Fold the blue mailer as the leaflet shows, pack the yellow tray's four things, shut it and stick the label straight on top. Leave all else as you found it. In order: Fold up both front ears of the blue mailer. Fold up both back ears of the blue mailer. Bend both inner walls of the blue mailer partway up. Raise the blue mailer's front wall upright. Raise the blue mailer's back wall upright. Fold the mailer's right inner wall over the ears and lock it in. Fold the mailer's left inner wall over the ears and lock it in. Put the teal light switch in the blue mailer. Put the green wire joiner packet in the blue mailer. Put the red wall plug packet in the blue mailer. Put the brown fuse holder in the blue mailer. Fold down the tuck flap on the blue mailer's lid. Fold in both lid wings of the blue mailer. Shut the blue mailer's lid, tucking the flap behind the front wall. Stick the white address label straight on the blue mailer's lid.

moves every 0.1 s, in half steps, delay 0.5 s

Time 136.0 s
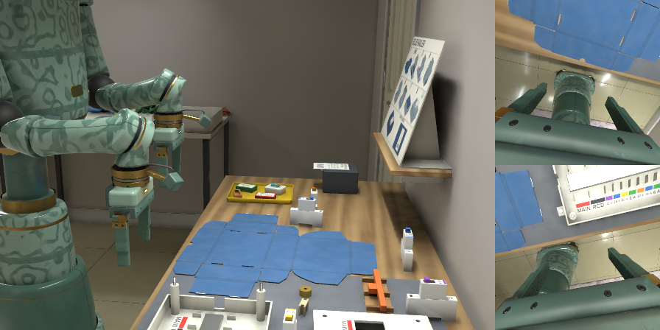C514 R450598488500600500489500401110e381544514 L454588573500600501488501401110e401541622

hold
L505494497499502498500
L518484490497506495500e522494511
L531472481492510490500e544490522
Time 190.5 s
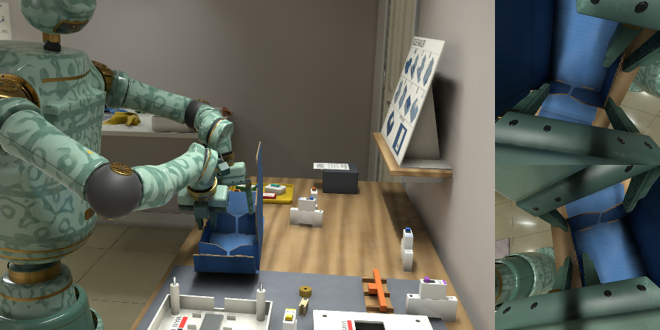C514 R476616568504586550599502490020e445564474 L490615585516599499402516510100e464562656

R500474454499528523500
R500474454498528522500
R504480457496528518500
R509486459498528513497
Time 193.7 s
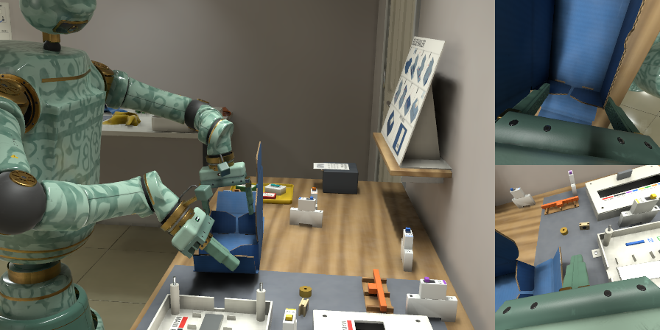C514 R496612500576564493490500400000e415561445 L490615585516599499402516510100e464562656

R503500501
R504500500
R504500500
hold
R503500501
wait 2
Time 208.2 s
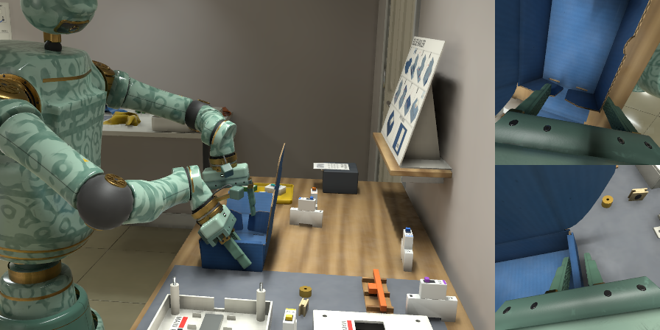C514 R502623533562578489489494401026e441569472 L492616585516599499402516510095e464562655

L499502498
hold
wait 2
R500498500500500500490
R500496500500500500490
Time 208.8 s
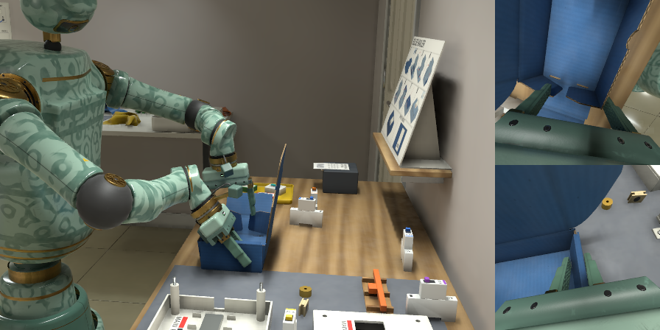C514 R502623533563577489489494401026e441569472 L492616585516599499402516510095e464562655

R500496500498500501492
R500496500498500501492
R498498501500500500495
R498500501500500500495
hold
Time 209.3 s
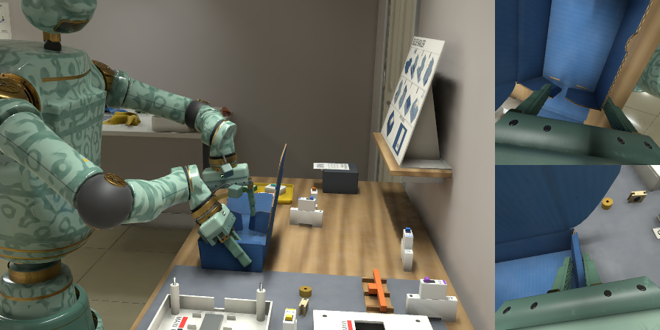C514 R502623533563577489489494401017e441569472 L492616585516599499402516510095e464562655

R499500498
hold
hold
R499506498496500500508
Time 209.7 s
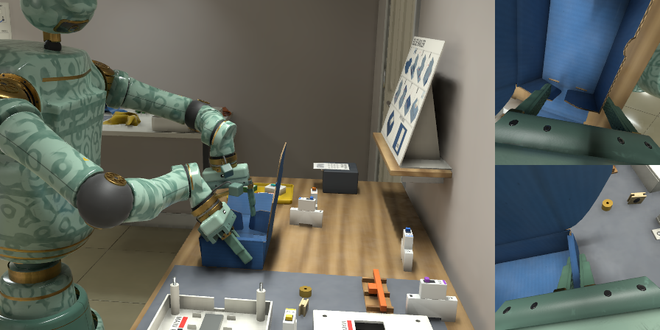C514 R502622533563577489489495401009e441568472 L492616585516599499402516510095e464562655

R499512498
R499516498497500499508
R499516498496500502508
R499520498
R498528496
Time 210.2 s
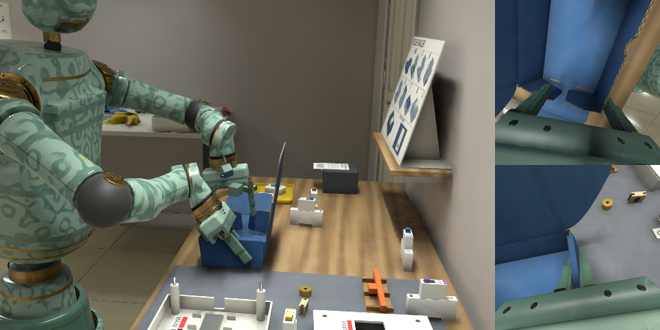C514 R502622533563577490489495401008e441568472 L492616585516599499402516510095e464562655

R498534496496502502508
R500538496
R500536496
hold
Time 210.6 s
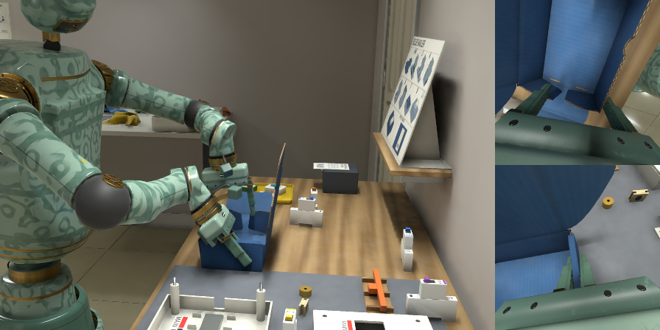C514 R502623533563577490490495401010e440569472 L491616585516599499402516510095e464562655

hold
hold
hold
R503534496
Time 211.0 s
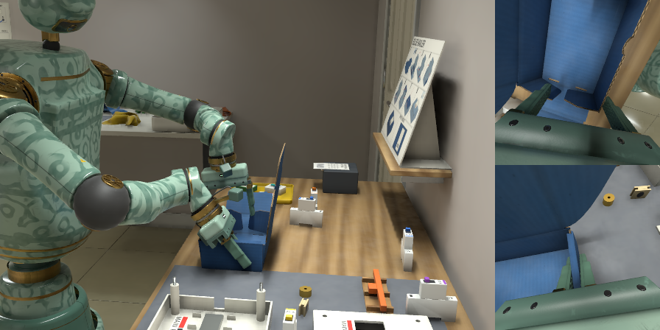C514 R502625533562578490490496401010e440570472 L491616585516599499402516510095e464562655

hold
R502536495
hold
hold
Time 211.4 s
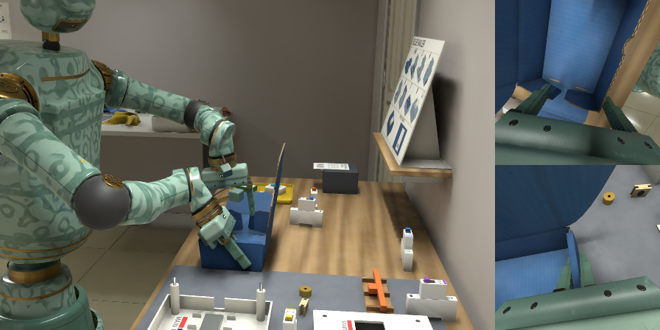C514 R502625533561579490490496401010e440570472 L491616585516599499402516510095e464563655

hold
R503534496
R503534496496500493500
hold
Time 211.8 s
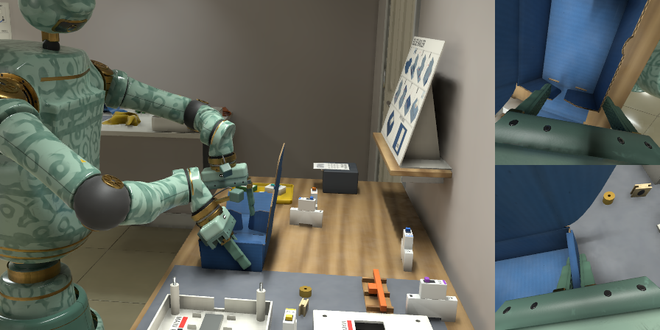C514 R501625533561579490490496401010e440570473 L491616585516599499402516510095e464563655

hold
hold
hold
hold
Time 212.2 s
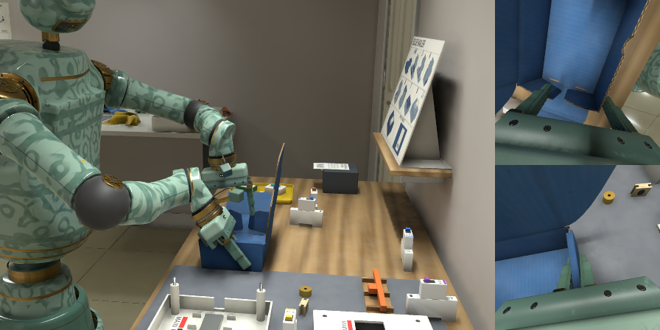C514 R501625533560579490490496401010e440570473 L491616585516599499402516510095e464563655

hold
hold
hold
hold
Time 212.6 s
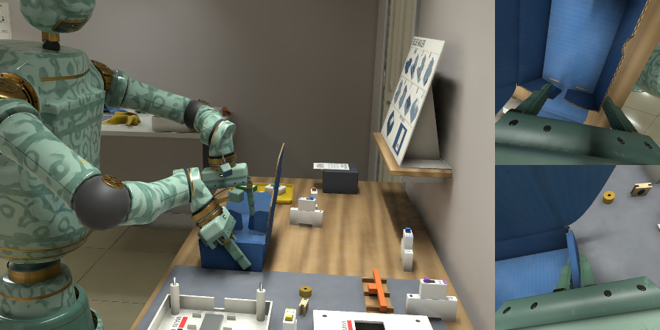C514 R501625533560579490490496401010e440570473 L491616585516599499402516510095e464563655

hold
hold
hold
hold
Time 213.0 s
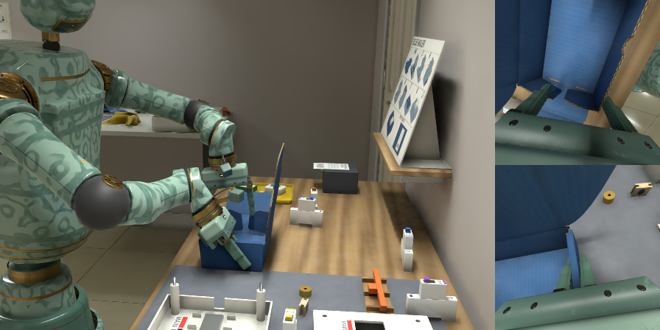C514 R501625533560579490489496401010e440570473 L491616585516599499402516510095e464563655

hold
hold
hold
hold
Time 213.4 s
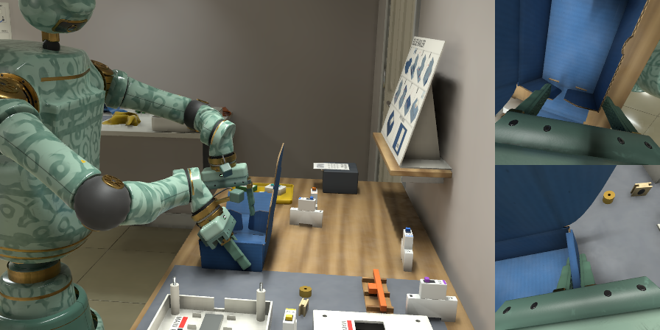C514 R501625533560579490489496401010e440570473 L491616585516599499402516510095e464563655

hold
hold
hold
hold
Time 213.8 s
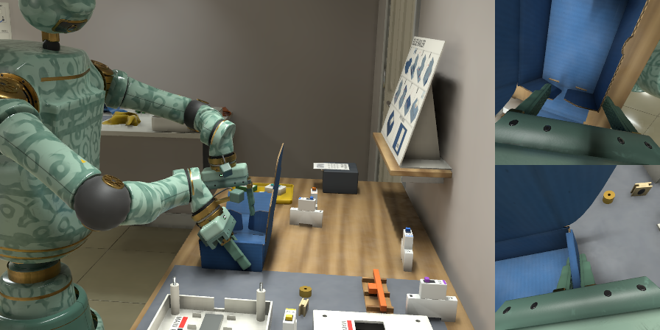C514 R501625533560579490489496401010e441570473 L491616585516599499402516510095e464562655

R502524495 L502484499500504504515
R501516493496502493500 L503468501499506507500
R499508494496504493500 L514476513501504506500
R499502494 L525492525501500506500
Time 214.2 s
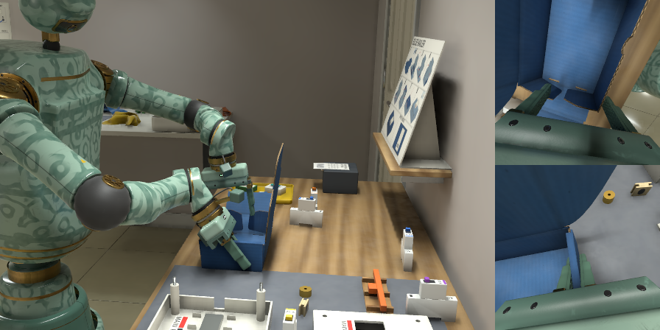C514 R501625533560579490489496401010e441570473 L491616585516599499402516510095e464562655

R500502496 L519508519
L508518507
L500518500
R501506497495500496500 L496512497502500499497
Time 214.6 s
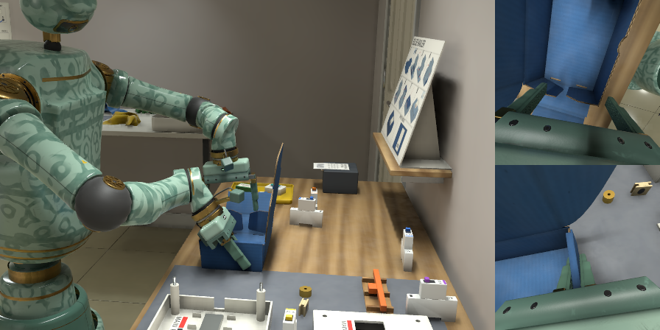C514 R501625533560579490488496401010e440570472 L492612585513599498402513512110e465560656

L497512495
L496512493501500502497
hold
L499508498499500503497
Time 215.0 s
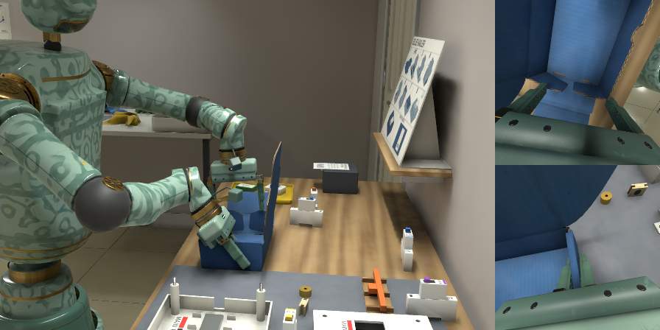C514 R501625532561579489487496401010e440570472 L495613589511599498401511512110e464560657

hold
hold
hold
hold
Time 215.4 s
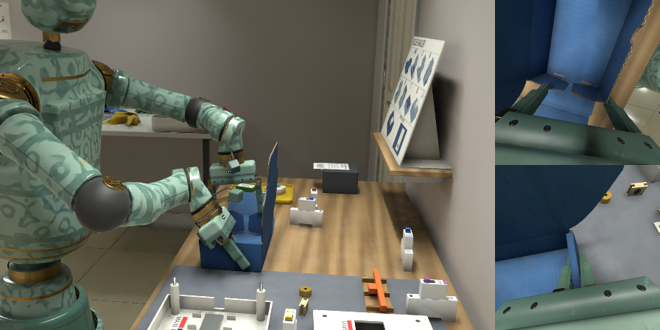C514 R501625532560579489487495401010e440570473 L495614588512599499401512512104e464561656

R499510498496502493500
R498516496 L500508500
R495522496495504496500
R494528494e499512507
R494530494495504496500
L500508500
hold
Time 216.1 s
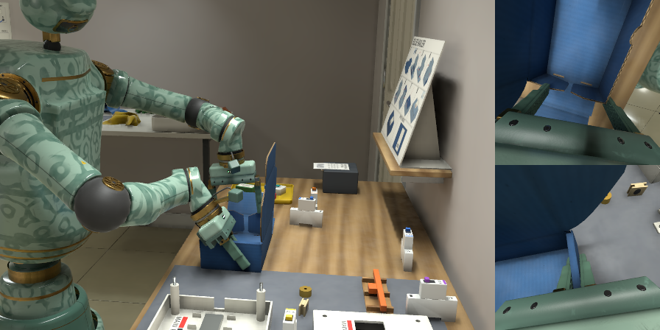C514 R501625532561579489487496401010e440570473 L495614588512599499401512512101e464561656

hold
R494532494
R494536494
R494538494
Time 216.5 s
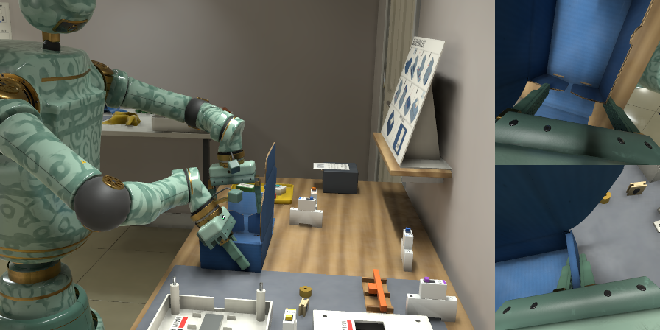C514 R501625532561579488486496401010e440570472 L495614588512599498402512512101e464561656

hold
hold
hold
R496536493493504492504 L500508500
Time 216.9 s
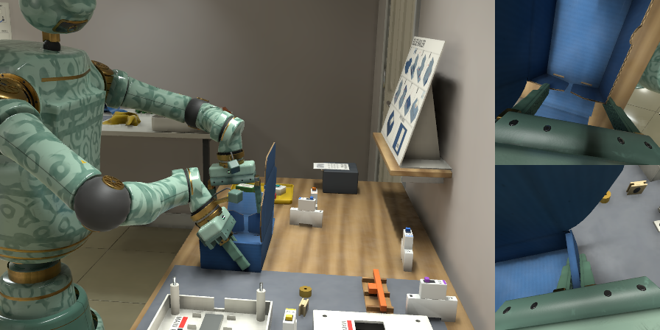C514 R501625532560579489486496401010e440570472 L495614588512599498402512512101e464561656

hold
hold
R496534493495502491500
hold
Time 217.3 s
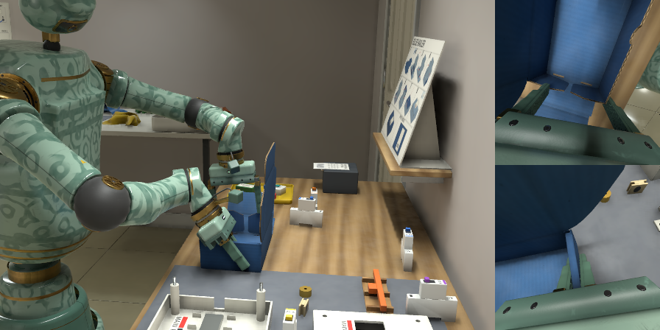C514 R501625532560579489486496401010e440570472 L495614588512599498402512512101e464561656

R496534493496502493504
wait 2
R495520496493502492517
R495506496
R498496496
R500488500498500492500
R500490500
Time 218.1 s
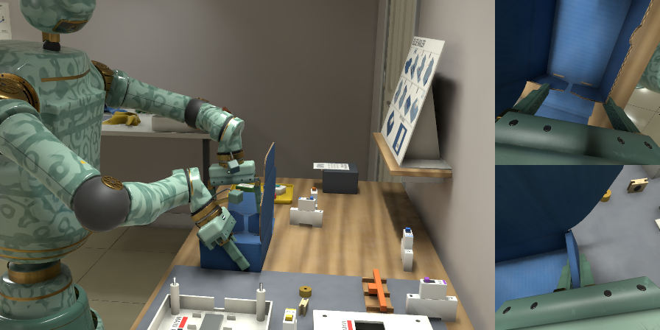C514 R501625532560579489486498401009e440570472 L495615588512599498402512512101e464561656

hold
hold
hold
hold
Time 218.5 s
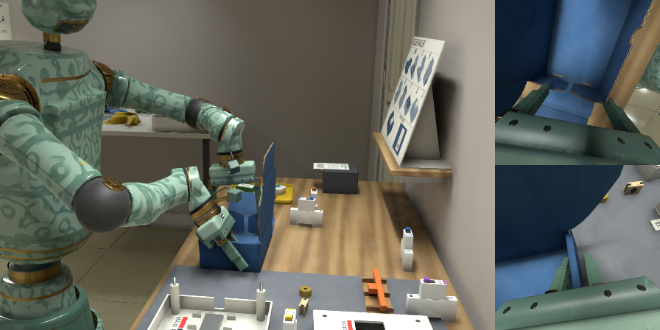C514 R500624532560579487485496401026e440570472 L495615588512599498402512512101e464561657

R501500502
R501502502
hold
hold
